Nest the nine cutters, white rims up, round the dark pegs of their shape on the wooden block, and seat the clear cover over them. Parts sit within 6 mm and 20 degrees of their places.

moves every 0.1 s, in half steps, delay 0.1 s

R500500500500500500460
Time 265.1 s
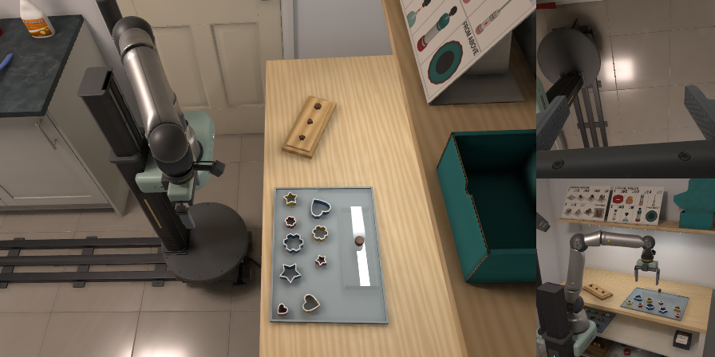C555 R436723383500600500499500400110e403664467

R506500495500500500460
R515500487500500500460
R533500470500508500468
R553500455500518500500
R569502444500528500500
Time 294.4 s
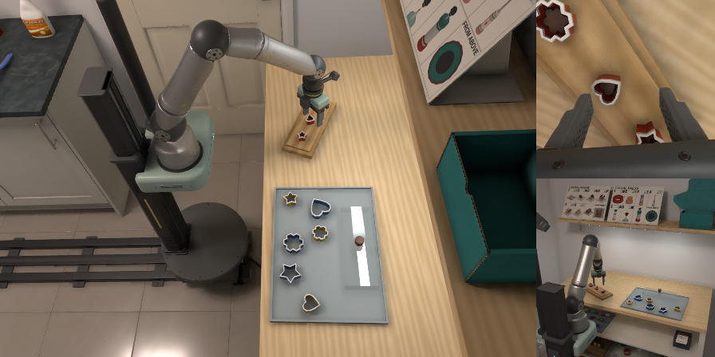C555 R515788503501600500561500421063e446676476

R473500401500498500500
R470500401499498502500
R470500401499496502500
R473500401
R473500401500498500500
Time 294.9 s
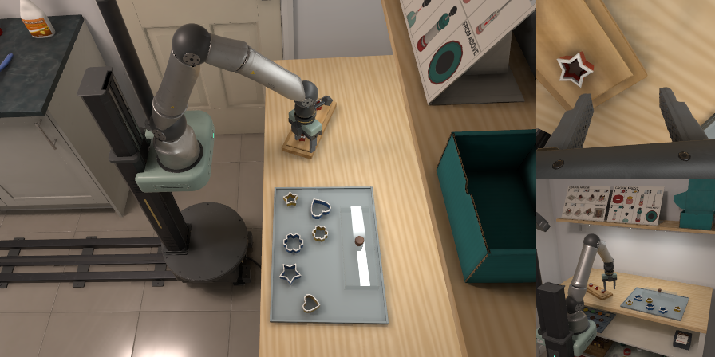C555 R507788475500600500563500422063e437672467

R472500400500498500500
R472500400500498500500
R472500402500496500500
R473502408
R477506416
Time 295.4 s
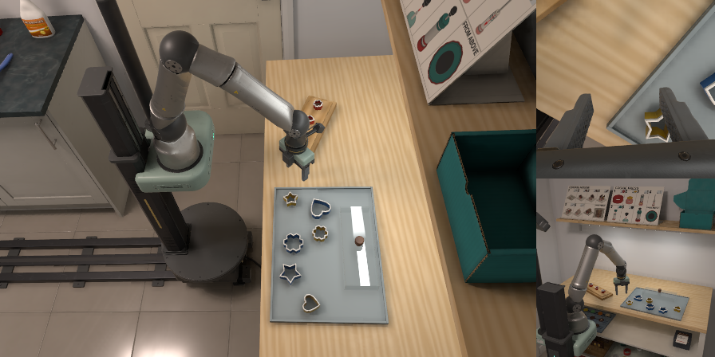C555 R500788450500600500565500424063e431672460

R483512434
R487520455
R492520474
R496516489
R500508497
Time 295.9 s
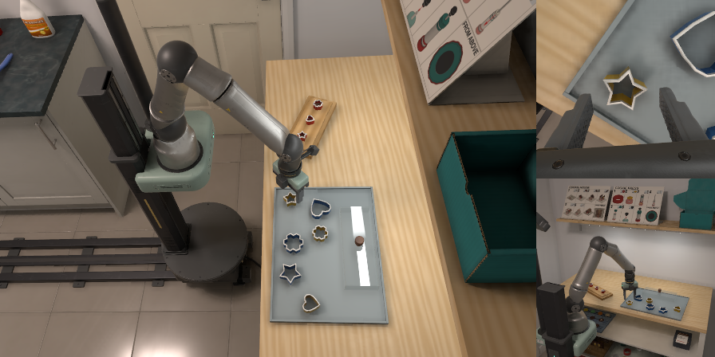C555 R495792431500600501565500424063e430673453

hold
R500500500
hold
hold
R500510500
R500518500e505508486
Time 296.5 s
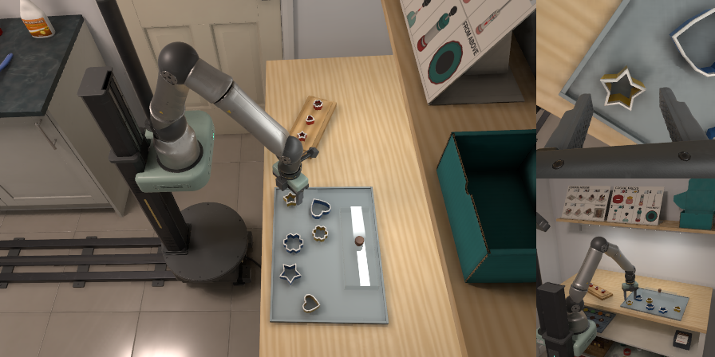C555 R495793430500600500565500424063e431674453

R500524500
R500524500
R502518501
R500512500
hold
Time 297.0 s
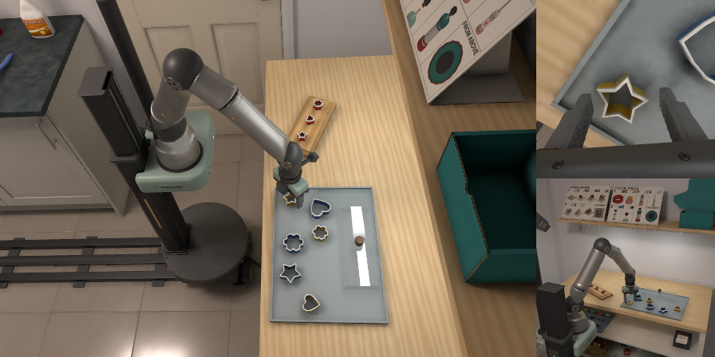C555 R495799430500600500565500424063e433676450

hold
R500500500
hold
R500500500499500502460
R500500500499500502460
R500500500500500500460
R500500500500498500490
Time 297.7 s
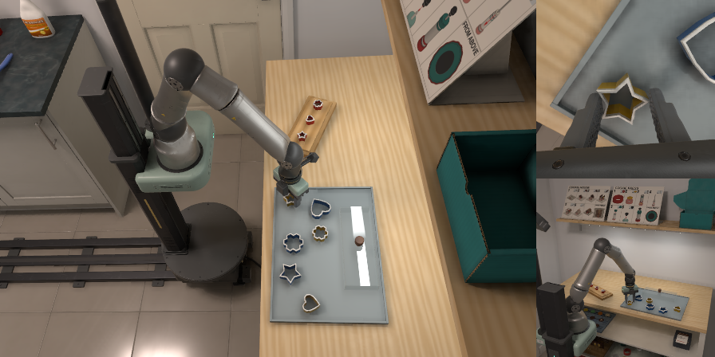C555 R495799430500600500565500424044e434676450

R500498500500498500490
R502488501500500500490
R504476505
R513464523
R524458544500502500500
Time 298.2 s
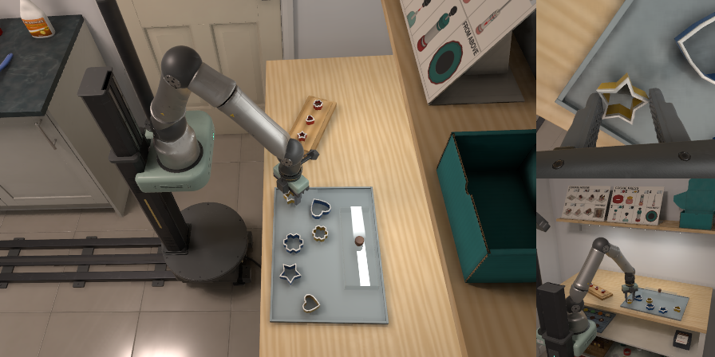C555 R495795432500600500566500425044e433675451

R528466568500504500500
R531480585502508501500
R529480590500510500500
R522476593500510500500
R513476594500510500500
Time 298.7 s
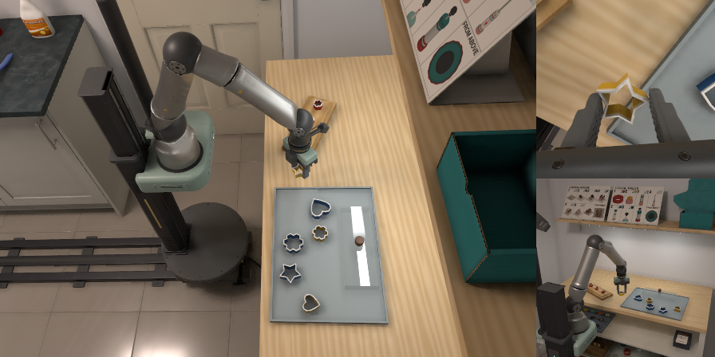C555 R503787453500600499560500420044e433672460

R510478594500510500500
R509486596503510500500
R509496593503510500500
R506502583500508500500
R505502572500506500500
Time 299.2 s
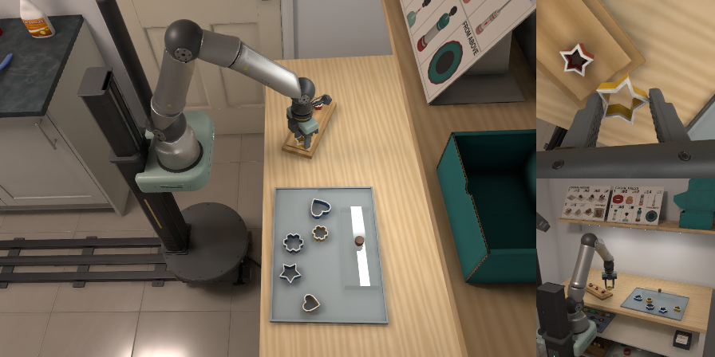C555 R506783477500600500553500415044e433671470

R504504556
R504508541
R503508522
R501506508
hold
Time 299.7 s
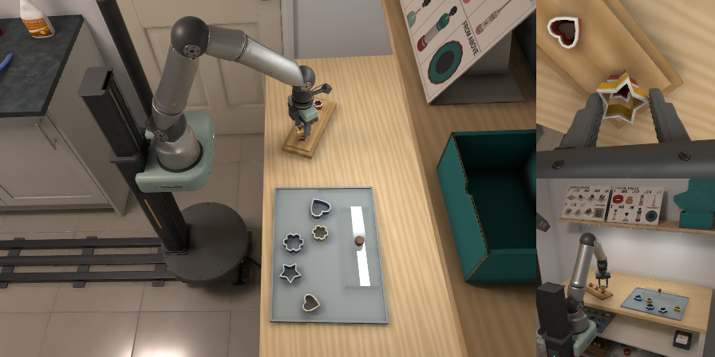C555 R507785491500600500551500414044e436671474

hold
R500500500
hold
R500502500
R498506499
R498512499499500502500
R500514500
R500514500
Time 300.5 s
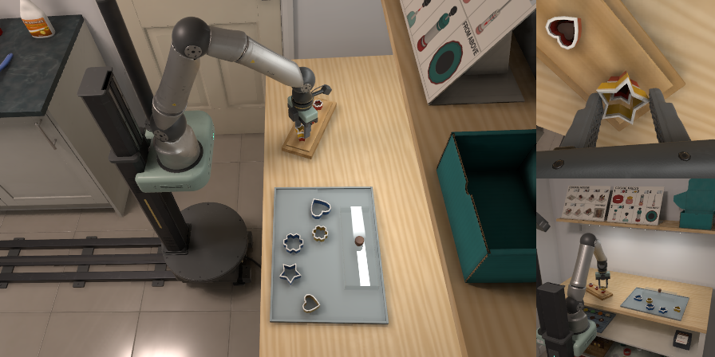C555 R506786491499600500551500414044e438672474

R498516499
R500518500
R500520500
R500518500
R500512500
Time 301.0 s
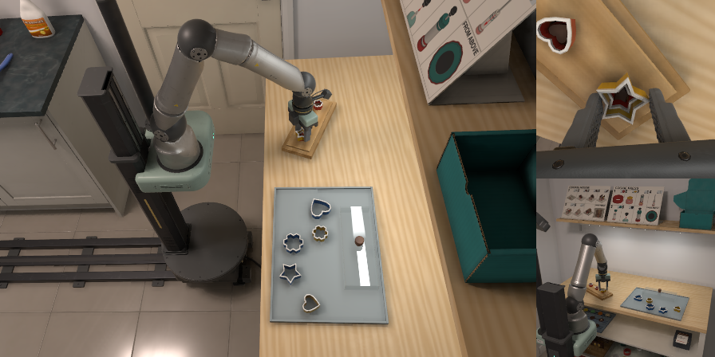C555 R506791491499600500551500414044e441674473

R500508500
hold
hold
R500502500500500500520
hold
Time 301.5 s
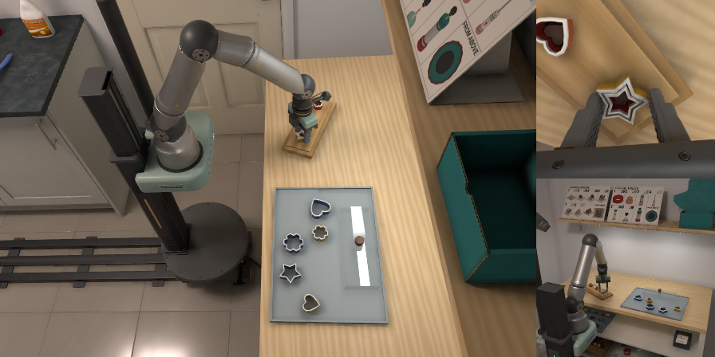C555 R506793491500600500551500414044e442674473

hold
hold
R500494500
R500488500
R501478496
R500470487
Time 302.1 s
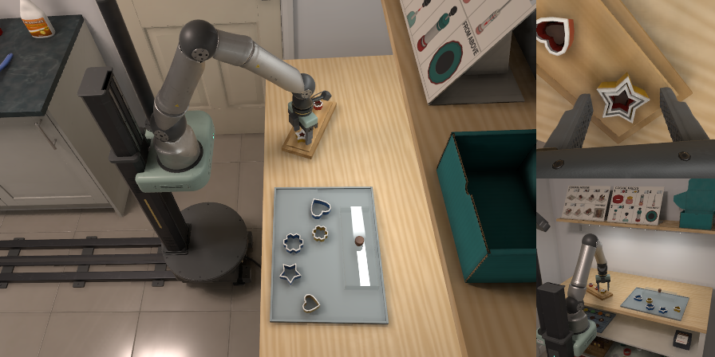C555 R506792491500600500551500414064e441674473

R498472463
R498486430e484496472
R501498407502502501500
R498502398
R498500395500502500500
